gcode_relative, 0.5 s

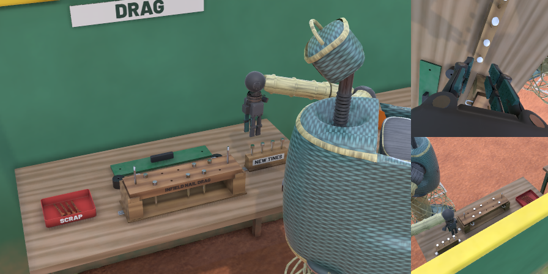R 424 -555 964, 1 0 -100, -68 73 0, 36. Camera 28 1431 2116, 25 -82 -51, -96 -29 0

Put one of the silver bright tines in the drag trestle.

G91 G1 X-3.5 Y-1.8 Z-29.0 A0.2 B0.3 C-3.3 S35.6
